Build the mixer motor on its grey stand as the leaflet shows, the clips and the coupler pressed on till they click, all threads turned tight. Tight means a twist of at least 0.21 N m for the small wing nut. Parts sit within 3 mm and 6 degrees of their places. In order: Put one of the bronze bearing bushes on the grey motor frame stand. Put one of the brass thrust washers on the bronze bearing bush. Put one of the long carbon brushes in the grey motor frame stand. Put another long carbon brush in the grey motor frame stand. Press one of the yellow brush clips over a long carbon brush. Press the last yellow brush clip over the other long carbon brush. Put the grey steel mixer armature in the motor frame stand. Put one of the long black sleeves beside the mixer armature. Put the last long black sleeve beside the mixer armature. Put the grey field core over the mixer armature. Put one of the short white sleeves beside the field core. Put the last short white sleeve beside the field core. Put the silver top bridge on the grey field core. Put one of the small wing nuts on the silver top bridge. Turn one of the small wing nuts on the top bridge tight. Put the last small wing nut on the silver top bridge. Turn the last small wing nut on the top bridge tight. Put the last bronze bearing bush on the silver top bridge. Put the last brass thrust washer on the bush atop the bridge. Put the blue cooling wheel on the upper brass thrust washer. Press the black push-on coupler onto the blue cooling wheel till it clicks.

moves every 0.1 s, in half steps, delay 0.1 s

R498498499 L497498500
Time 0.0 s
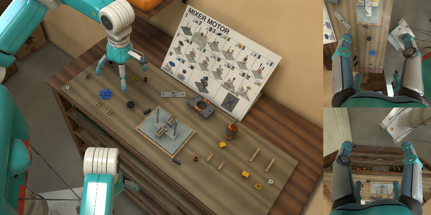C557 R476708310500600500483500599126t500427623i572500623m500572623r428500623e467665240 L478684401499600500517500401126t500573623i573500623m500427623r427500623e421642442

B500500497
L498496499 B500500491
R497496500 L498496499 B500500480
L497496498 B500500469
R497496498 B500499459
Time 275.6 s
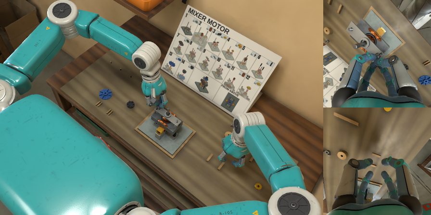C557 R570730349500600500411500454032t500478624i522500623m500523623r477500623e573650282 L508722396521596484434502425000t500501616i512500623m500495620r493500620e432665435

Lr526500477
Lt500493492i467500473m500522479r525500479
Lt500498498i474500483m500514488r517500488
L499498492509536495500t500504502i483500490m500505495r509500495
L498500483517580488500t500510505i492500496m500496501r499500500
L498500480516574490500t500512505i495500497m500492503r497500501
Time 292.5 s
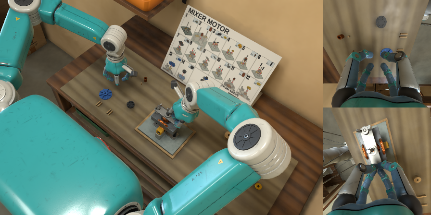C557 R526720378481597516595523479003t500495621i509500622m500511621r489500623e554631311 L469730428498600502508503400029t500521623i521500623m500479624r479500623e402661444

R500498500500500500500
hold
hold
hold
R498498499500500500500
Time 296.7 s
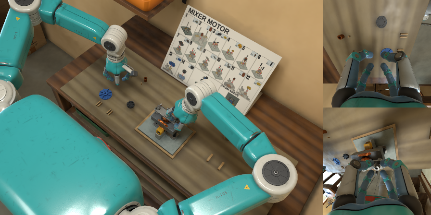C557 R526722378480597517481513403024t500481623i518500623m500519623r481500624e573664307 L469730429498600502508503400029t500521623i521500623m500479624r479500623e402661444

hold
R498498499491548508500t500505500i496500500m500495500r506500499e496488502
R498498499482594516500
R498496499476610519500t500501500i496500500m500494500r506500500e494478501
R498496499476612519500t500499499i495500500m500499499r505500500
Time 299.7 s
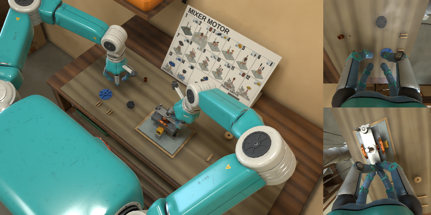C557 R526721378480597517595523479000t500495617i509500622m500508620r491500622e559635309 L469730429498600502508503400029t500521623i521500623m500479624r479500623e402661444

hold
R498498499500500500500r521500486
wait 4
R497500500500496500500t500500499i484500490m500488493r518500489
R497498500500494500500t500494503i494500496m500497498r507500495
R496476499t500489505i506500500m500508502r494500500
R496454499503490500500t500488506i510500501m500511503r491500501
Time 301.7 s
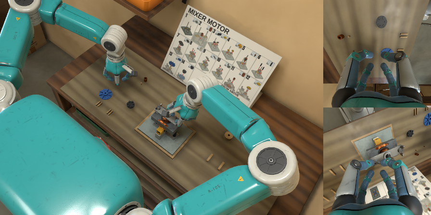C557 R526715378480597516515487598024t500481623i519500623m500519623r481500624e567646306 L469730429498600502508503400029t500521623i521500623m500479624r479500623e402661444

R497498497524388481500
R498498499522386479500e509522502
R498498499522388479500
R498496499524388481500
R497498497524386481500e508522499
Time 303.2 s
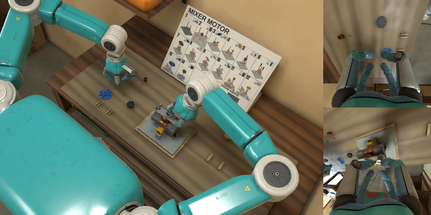C557 R526716378480597517480513403024t500481623i519500623m500519623r481500624e573663307 L469730429498600502508503400029t500521623i521500623m500479624r479500623e402661444

R498530499
R498518499
hold
hold
R500498497491546508500t500505500i496500500m500496500r505500500
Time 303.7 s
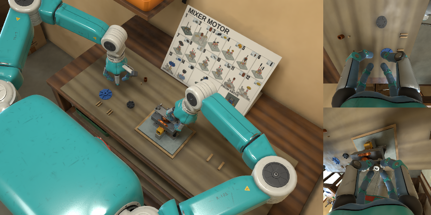C557 R526722378480596517482513403024t500481623i519500623m500519623r481500624e573666307 L469730429498600502508503400029t500521623i521500623m500479624r479500623e402661444

R500498497480592515500t500506500i495500500m500495500r506500500e497486500
R498496499478612518500t500506500i495500500m500495500r506500500
R497496500478614518500t500506500i494500500m500494500r507500500e496478499
R500496500476614519500t500501499i499500499m500494500r508500499
R500498500476612519500m500494500r508500499
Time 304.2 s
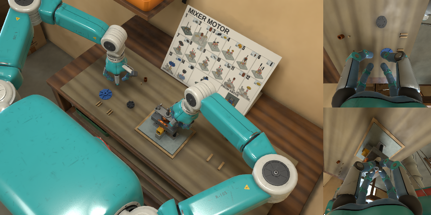C557 R526722378480597517420494441014t500487624i516500624m500514624r485500625e572663307 L469730429498600502508503400029t500521623i521500623m500479624r479500623e402661444

R498498499476612519500m500498499r510500498e494480501
R500498497476612519500r510500498
R501500498476614519500t500503498i493500497m500493497r510500495
R503500497476614519500t500510495i486500493m500485492r517500489e494482501
R501500496475614521500t500515492i479500488m500477486r524500483
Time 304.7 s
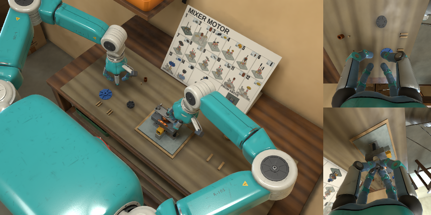C557 R526721379480597517412475541012t500487623i517500624m500512624r488500626e571658307 L469730429498600502508503400029t500521623i521500623m500479624r479500623e402661444

R499498494475614521500t500515491i481500489m500475484r526500482e493478499
R499498494476612519500i483500491
R498498496476612519500t500514492m500476485r524500484
R498498496476614519500i482500490e489476501
R497498497475612521500i482500489r523500485
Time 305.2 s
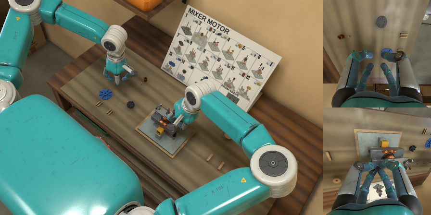C557 R526722379480597517497482598008t500489622i513500622m500510623r491500623e569653307 L469730429498600502508503400029t500521623i521500623m500479624r479500623e402661444

R497498497475612521500
R497498497476614519500t500513492i484500490m500478486r520500487e487474503
R496498499476612519500t500514491i481500489m500476484r522500486
R496498502478614521500r521500486
R499498502478614521500t500512493i483500490m500478486r519500488e482470503
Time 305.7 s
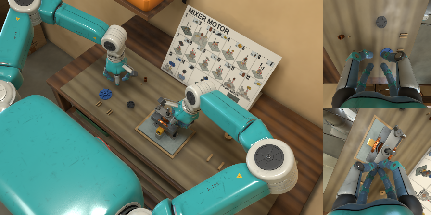C557 R526722378480597516585509552007t500490622i514500623m500510623r492500623e566646308 L469730429498600502508503400029t500521623i521500623m500479624r479500623e402661444

R499498502479606519500t500514492i481500489m500476484r521500486
R500498503487566510500
R500498503495524503500
hold
hold
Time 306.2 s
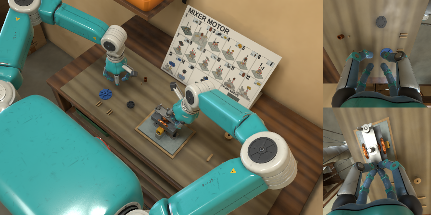C557 R526721378480597516596523482007t500490622i513500622m500510623r491500623e562640309 L469730429498600502508503400029t500521623i521500623m500479624r479500623e402661444

R500498500500500500500
hold
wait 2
R498498499500500500500
hold
hold
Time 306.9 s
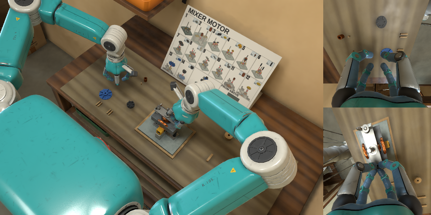C557 R526721378481597516596522481007t500490622i513500622m500510623r491500623e562640309 L469730429498600502508503400029t500521623i521500623m500479624r479500623e402661444

Rt500514491i482501490m499476484r521501486
Rt500513492i483501491m499477485r520501487
R500498500502498501500t500506497i492500496m500488494r510500495
R502500501t500499500i499500500m500500501r499500500
R502484501502498501500t500498500i502500500m500501500r499500500
R500458500502498501500t500497500i503500500m500503500r498500500
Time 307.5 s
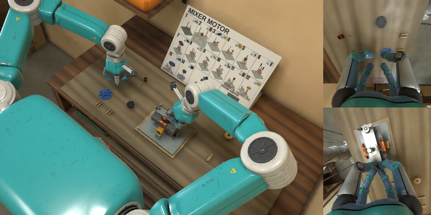C557 R526721378480597516596523482010t500488623i514500623m500511624r489500624e562640308 L469730429498600502508503400029t500521623i521500623m500479624r479500623e402661444

R500452500508470496500t500497499i504500499m500503499r497500499
R497474497516426487500t500495500i505500500m500507499r491500499
R498494496520398482500i502500500r492500499e514524499
R500498500522390482500t500496501i501500501r494500500
R500498500524388481500e516526500
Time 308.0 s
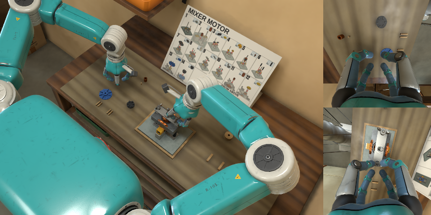C557 R526715378480597516591513538021t500483622i518500623m500517623r483500623e564642306 L469730429498600502508503400029t500521623i521500623m500479624r479500623e402661444

R500498497524386481500
R497498497524388481500
R498498499524388481500e510522500
R498498499524386481500
R498498499524388481500
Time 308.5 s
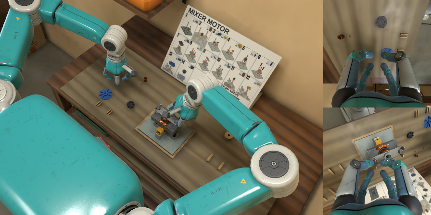C557 R526715378480597516512486598024t500482623i518500623m500519623r481500623e568649306 L469730429498600502508503400029t500521623i521500623m500479624r479500623e402661444

R498498499524388481500e508520499
R498498499524386481500
R497498497524386481500
R498496499524388481500e507520501
R500496497524388481500
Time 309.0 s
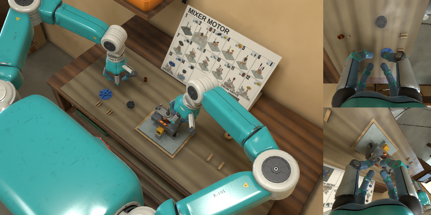C557 R526715378480597516420474554024t500482623i518500623m500519623r481500623e571656306 L469730429498600502508503400029t500521623i521500623m500479624r479500623e402661444

R498498499524388481500
R498498499525388479500e504516501
R498498499524388481500
R498496499524386481500
R498498499524386481500e504518501
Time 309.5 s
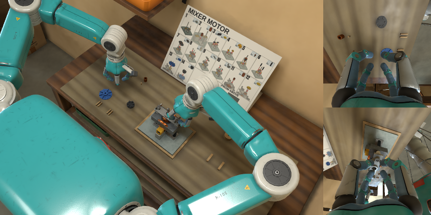C557 R526715378480597516412490453024t500482623i518500623m500519623r481500623e572660307 L469730429498600502508503400029t500521623i521500623m500479624r479500623e402661444

R500498497524388481500
R498498499524388481500
R498506499517416486500
R498518499508460494500e504512498
R498526499
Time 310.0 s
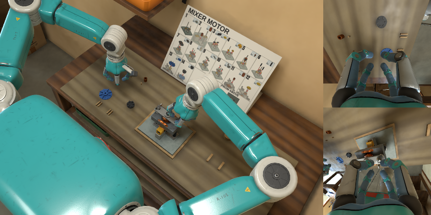C557 R526716378480597516482513402024t500482623i518500623m500519623r481500623e573666307 L469730429498600502508503400029t500521623i521500623m500479624r479500623e402661444

R498530499
R500524497
hold
hold
R498496499500508500500i499500500r501500500
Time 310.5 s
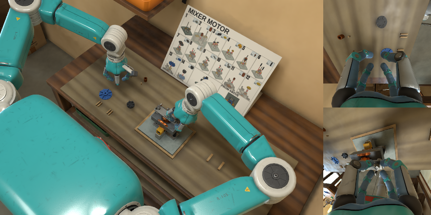C557 R526722378480597516483513402024t500482623i518500623m500519623r481500623e573669307 L469730429498600502508503400029t500521623i521500623m500479624r479500623e402661444

R498498499491546508500t500505500i495500500m500496500r505500500
R498498499482588516500e498488499
R498496499478610518500t500499500i495500500r505500500
R500498497478614518500t500499500i494500500m500496501r506500500
R500498497476614519500i494500500m500496501r506500500e497482497
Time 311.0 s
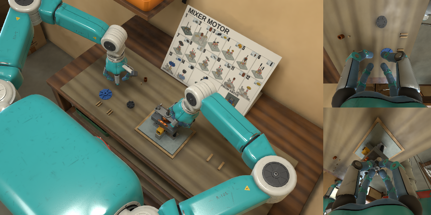C557 R526722378480597517427497432019t500483623i514500624m500515623r486500623e573666307 L469730429498600502508503400029t500521623i521500623m500479624r479500623e402661444

R500498497476612519500i499500499m500495500r502500500
R496498499476614519500m500493499r501500498
R494498501476614519500m500492498r502500498
R497498500476614519500t500506498i488500496m500492496r511500496e495484503
R500498500476614519500t500512494i481500491m500485491r519500491
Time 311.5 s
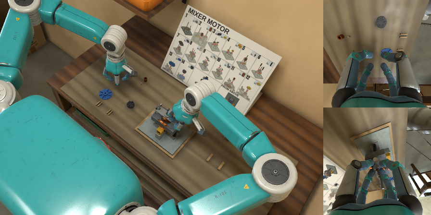C557 R526722378481597516408476531018t500481624i515500624m500513625r485500624e572663307 L469730429498600502508503400029t500521623i521500623m500479624r479500623e402661444

R500498500478612521500t500518491i476500486m500477485r526500485e494476498
R501498498476612519500t500512494i485500492m500482489r519500490
R501496498476614519500t500511494i482500489m500480488r520500489
R500496497476614519500t500509494i479500486m500478486r522500486
R501498496476612519500t500510493i476500484m500477484r524500484e493480499
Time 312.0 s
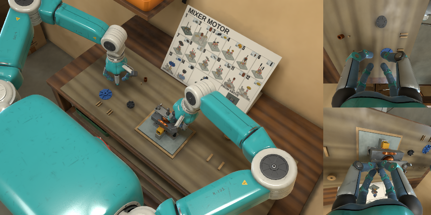C557 R526722378480597516486481597010t500489621i511500623m500512624r489500623e571657307 L469730429498600502508503400029t500521623i521500623m500479624r479500623e402661444

R500498497476612519500t500509495i479500486m500479486r522500486
R500500497476614519500t500509495i482500489m500477485r524500485
R500500497476614519500m500477485e492478501
R500500497476612519500
R500500497476612519500r523500485e487474503
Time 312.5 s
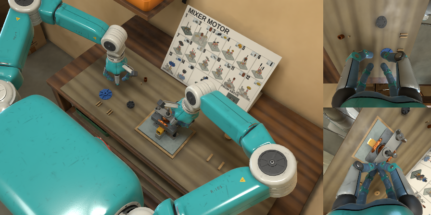C557 R526721378480597517579506561007t500491620i508500622m500511623r490500623e569652307 L469730429498600502508503400029t500521623i521500623m500479624r479500623e402661444

R500500497475614521500
R497502497476606519500t500506496i480500486m499478485
R497502497485566511500m499479486r524500484
R497502497493524505500
Rr521500486
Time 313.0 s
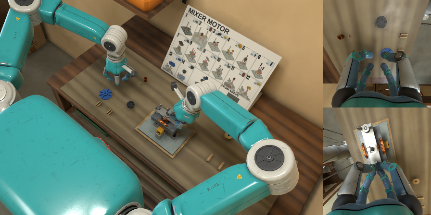C557 R526721378480596517596523483000t500494618i509500623m500508622r491500622e566646307 L469730429498600502508503400029t500521623i521500623m500479624r479500623e402661444

hold
R496504499500500500500
hold
hold
R498498499500500500500
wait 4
Rt500499501i485500491m500487492r515500492
Rt500497502i488500493m500490494r512500494
R497502500500498500500t500494503i495500496m500496497r505500497
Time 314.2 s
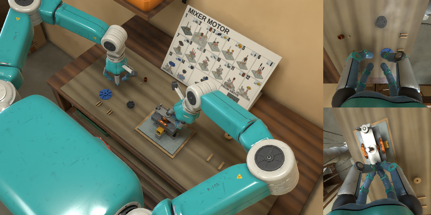C557 R526721378480596517595523481001t500494618i509500623m500508622r491500622e566646307 L469730429498600502508503400029t500521623i521500623m500479624r479500623e402661444

R497494500500496500500t500490504i505500499m500506500r495500500
R497468500t500489504i509500500m500510501r491500500
R497452500504482495500t500490504i510500501m500510501r490500501
R497466497515440489500
R497488497521404484500t500498501i503500501m500503501r496500501e510518498
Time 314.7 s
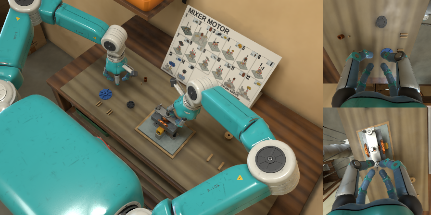C557 R526715378480597517597521493022t500482623i517500623m500517623r483500623e566645306 L469730429498600502508503400029t500521623i521500623m500479624r479500623e402661444

R498498499522390482500r499500500e512524502
R500498500522388479500
R498498499524388481500
R498498499524388481500e509524502
R498498499524388481500
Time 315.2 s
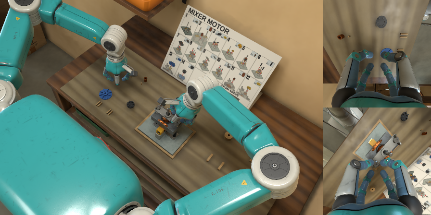C557 R526715378479596516557498582025t500481624i519500623m500519623r481500623e569651306 L469730429498600502508503400029t500521623i521500623m500479624r479500623e402661444

R498498499524386481500
R500498497522388479500e506518502
R500498497524388481500
R497496500524386481500
R498498499524386481500e505518504
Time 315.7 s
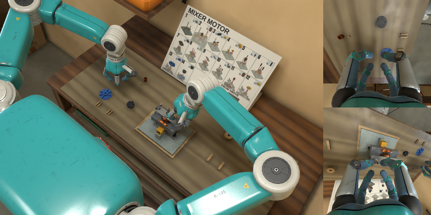C557 R526715378479597516457476587025t500481624i519500623m500519623r481500623e571657306 L469730429498600502508503400029t500521623i521500623m500479624r479500623e402661444

R498498499524386481500
R500498497524388481500
R498498499524388481500e504518501
R498496499524388481500
R498496499524386481500
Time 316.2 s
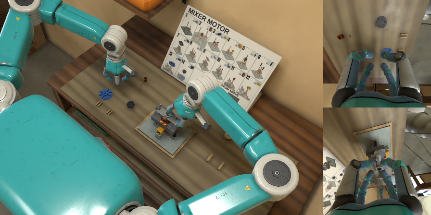C557 R526715378480597516402480500025t500481624i519500623m500519623r481500623e572662307 L469730429498600502508503400029t500521623i521500623m500479624r479500623e402661444

R498498499524386481500e503516503
R498498499524388481500
R497498497524388481500
R498498499524388481500e504516498
R498502499521406484500
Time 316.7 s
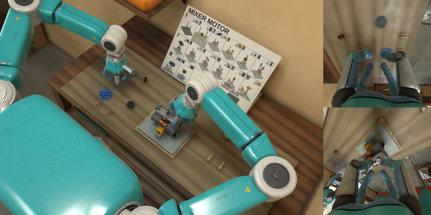C557 R526715378480597516451505413025t500481624i519500623m500519623r481500623e573667308 L469730429498600502508503400029t500521623i521500623m500479624r479500623e402661444

R500512497512448492500
R500524497
R498530499500498500500
R498526499
R498514499
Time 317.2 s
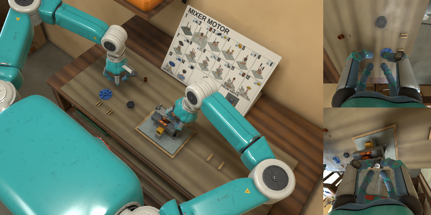C557 R526720378480597516483513402025t500481624i519500623m500519623r481500623e574671308 L469730429498600502508503400029t500521623i521500623m500479624r479500623e402661444

hold
R498498499
hold
R498498499496516502500t500506500i495500500m500495500r504500501
R498496499488560508500e500486497
R498496499482596516500t500506500i495500500m500494500r505500500
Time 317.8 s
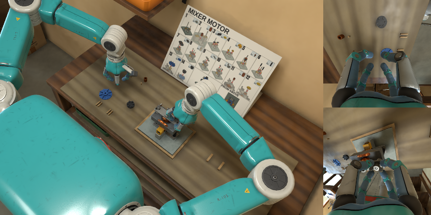C557 R526722378480597516473510404021t500483624i517500623m500517624r482500624e574672308 L469730429498600502508503400029t500521623i521500623m500479624r479500623e402661444

R498496499478610518500t500506500i494500500m500494500r506500500
R500498497476612519500t500506499i499500499m500494499r507500499
R498498499476612519500t500501499m500494499r507500499e498484499
R500498497476612519500m500499500r509500499
R500500497476614519500m500499499r509500498
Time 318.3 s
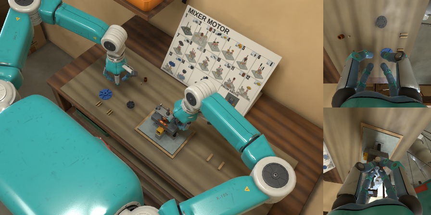C557 R526721378480597516405485473011t500488624i518500625m500512624r485500625e573668308 L469730429498600502508503400029t500521623i521500623m500479624r479500623e402661444

R501500498476614519500r510500498e496488502
R501500498476612519500t500503499i494500498m500494498r509500496
R500500497476612519500t500509496i487500494m500486493r516500491
R499500494476614519500t500514492i480500489m500478487r523500485e497482497
R499500494475612521500t500516490i480500487m500477484r526500482
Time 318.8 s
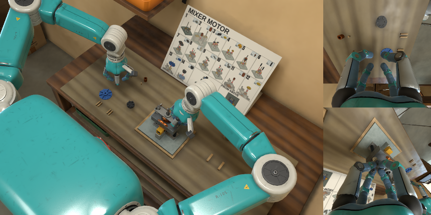C557 R526721379480597516434474571008t500488623i513500623m500510623r489500625e573665307 L469730429498600502508502400029t500521623i521500623m500479624r479500623e402661444

R498500496475612521500i480500487m500481488
R498500496475612521500e496482499
R497500497476612519500i481500488r524500484
R497500497476614519500m500480488
R496502499475612521500t500511494m500479487
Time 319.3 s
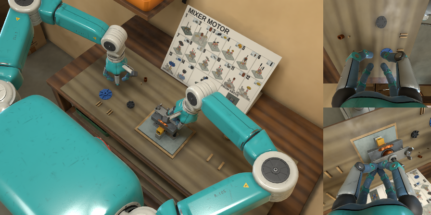C557 R526721378480597517532490594004t500492621i511500621m500509622r491500624e572659307 L469730429498600502508503400029t500521623i521500623m500479624r479500623e402661444

R497502500475612521500e492480504
R497502500475614521500
R499504502475614521500
R499504502477614522500t500513492i484500490e492482504
R500504503480596518500t500513491i483500488m500477485r524500483
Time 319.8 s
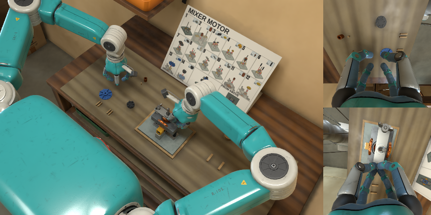C557 R526721378480597517597516519006t500491622i510500621m500510622r491500624e570654307 L469730428498600502508503400029t500521623i521500623m500479624r479500623e402661444

R502506501488554511500
hold
hold
R500498500500500500500
hold
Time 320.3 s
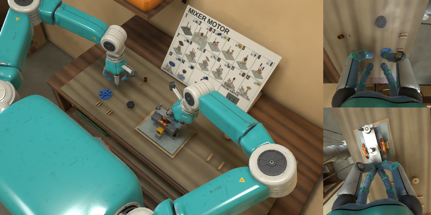C557 R525721378482597517596521484007t500491622i510500621m500511622r491500624e568651307 L469730429498600502508503400029t500521623i521500623m500479624r479500623e402661444

hold
hold
R498498499500500500500
hold
hold
Ri490500494m500477486
